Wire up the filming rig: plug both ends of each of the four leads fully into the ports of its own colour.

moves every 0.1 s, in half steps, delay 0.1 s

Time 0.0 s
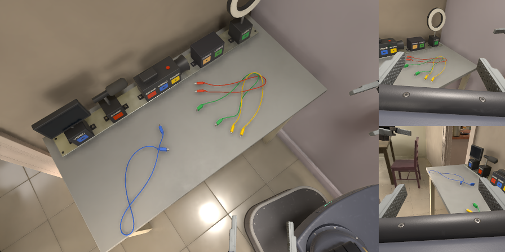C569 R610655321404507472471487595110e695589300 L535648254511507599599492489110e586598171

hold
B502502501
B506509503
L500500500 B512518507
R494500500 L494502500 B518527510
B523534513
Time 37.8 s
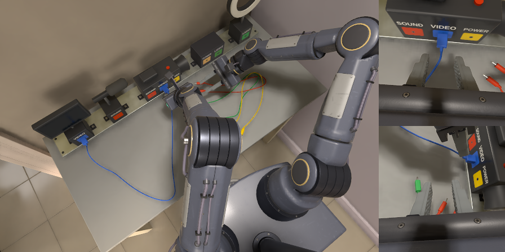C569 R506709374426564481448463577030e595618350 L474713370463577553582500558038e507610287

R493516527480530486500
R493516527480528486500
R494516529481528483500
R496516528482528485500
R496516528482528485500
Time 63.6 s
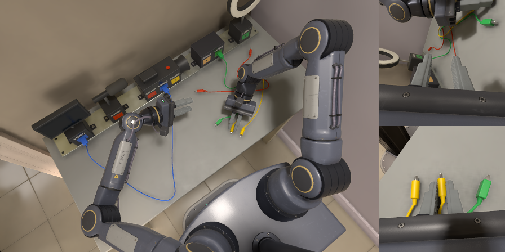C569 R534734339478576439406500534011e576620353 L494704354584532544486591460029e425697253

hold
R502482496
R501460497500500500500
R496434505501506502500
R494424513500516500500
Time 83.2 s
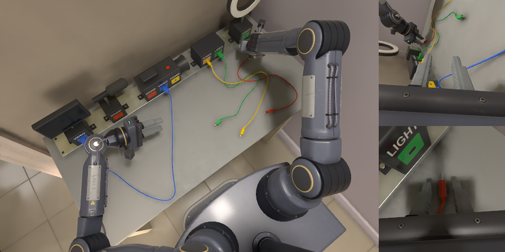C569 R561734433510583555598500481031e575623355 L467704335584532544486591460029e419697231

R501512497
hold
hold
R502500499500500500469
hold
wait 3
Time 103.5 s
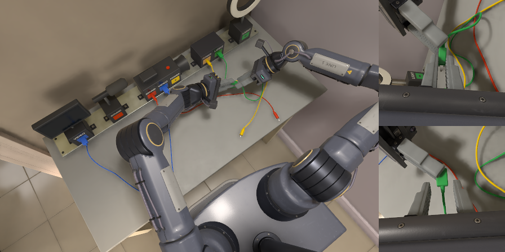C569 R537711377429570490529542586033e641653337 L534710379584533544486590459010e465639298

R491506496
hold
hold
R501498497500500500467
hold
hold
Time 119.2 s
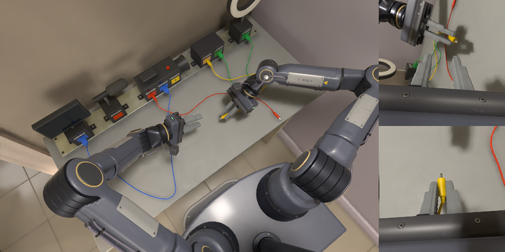C569 R524720349443576469453501588011e632662346 L502704338584532544486590460029e439621268

R462496527500538500500
R462498527502538499500
R462498527502538499500
R464498526500538500500
R464496526500538500500
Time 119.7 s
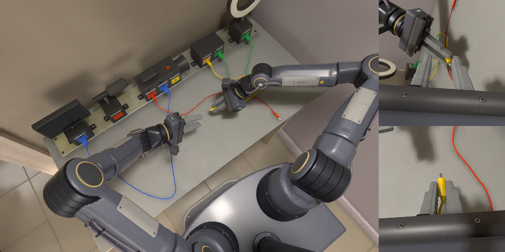C569 R512719357436576493490501600011e625651350 L502704338584532544486590460029e439621268

R464496526500538500500
R467496526500538500500
R467498526500538500500e441446514
R466496525500536500500e446474515
R466496525500538500500e458508520
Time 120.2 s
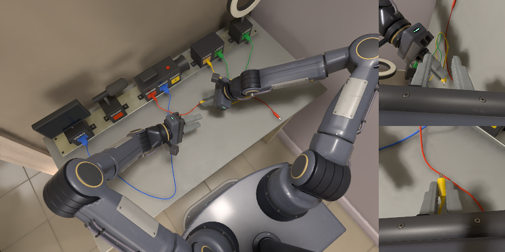C569 R504719364437576512520501598011e610638354 L502704337584532544486590460029e439621268

R467496526502540499500
R468496528500540500500
R466496529500540500500
R466496529500540500500
R469496525500538500500
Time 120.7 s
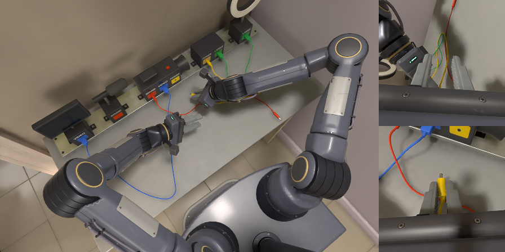C569 R495719371445577533553501585011e600646360 L502704338584532544486590460029e439621268

R469496525500538500500
R469498523502538499500
R469500525502538499500
R466510534500532500500e439530510
R466520536500524500500
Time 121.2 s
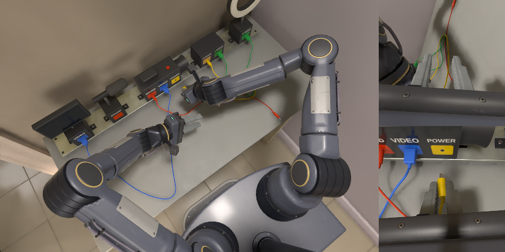C569 R485720380461577550579501561011e584651364 L502704337584532544486590460029e439621268

R474522531
R483520522502504499500
R493512511
hold
hold
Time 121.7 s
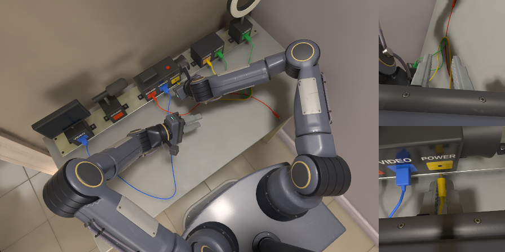C569 R482724385463577552581500558011e578655365 L502704337584532544486590460029e439621268

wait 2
R496496505501500502500
R492494510501502502500
R492496510
R492498507
R495498507
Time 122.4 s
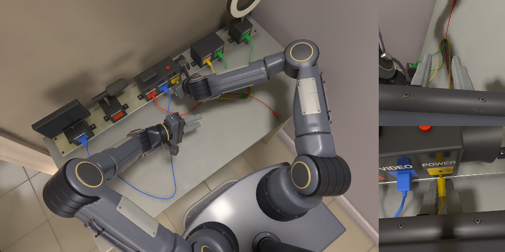C569 R480723387463577553582500557011e576656365 L502704337584532544486590460029e439621268

R495498507
R494498510
R493498511501500502500
R493498511
hold
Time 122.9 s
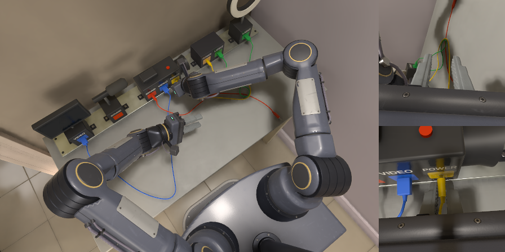C569 R480723388463577552582501558011e576656364 L502704337584532544486591460029e439621268

hold
hold
R491498512
R488500519
R484500524
R483500526
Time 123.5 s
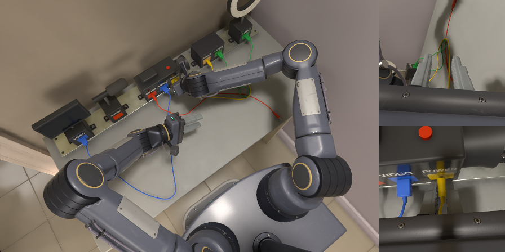C569 R479724389464578551582501558012e575656364 L502704337584532544486591460029e439621268

R484500524
hold
hold
hold
R495498507
R502498499
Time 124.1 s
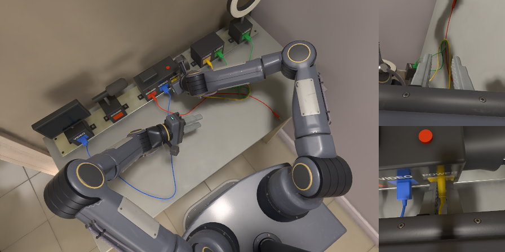C569 R479724389464578551582500558011e575656364 L502704337584532544486590460029e439621268

R502498496
hold
hold
hold
hold
hold
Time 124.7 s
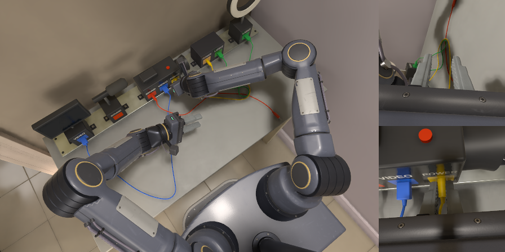C569 R479724389463577552582501558011e575656365 L502704337584532544486590460029e439621268

R502496496500500500519
hold
hold
hold
hold
hold
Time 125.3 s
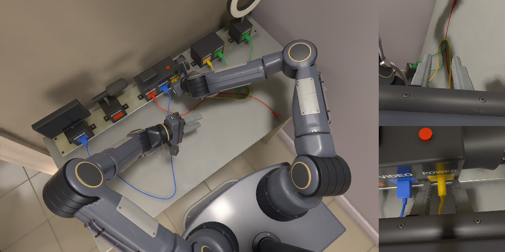C569 R479723389463577552582501558030e576655364 L502704337584532544486590460029e439621268

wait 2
R506482490e504498500 L493498481
R513464483 L485498462
R523448475502490499500 L475498438
R529448474500480500500 L468500421
R532458476500470500500 L463500408
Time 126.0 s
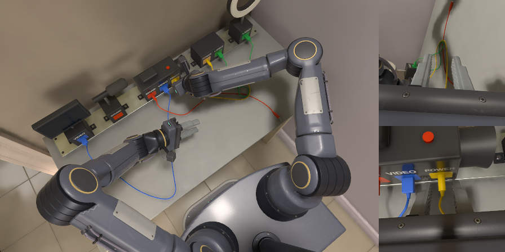C569 R482716385460577551579500562030e582649364 L498704328584532544486590460029e436618260

R534474483500464500500 L462498407
R533482485500462500500 L464498410e491478449
R533484485500462500500 L469500419
R535484484500460500500e562486482 L476500440
R535484484500460500500 L485498462
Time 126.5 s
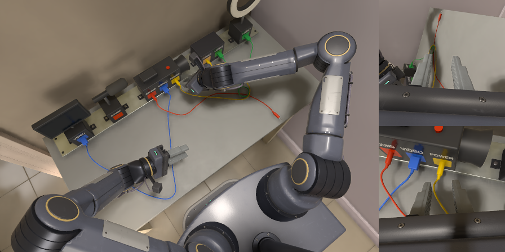C569 R492709380445577533552500586030e599643360 L488704305584532544486591460029e433613247

R535486484500460500500 L493498481
R534486483499460503500
R535488484500462500500
R535488484500462500500 L502500499
R536490481500460500500
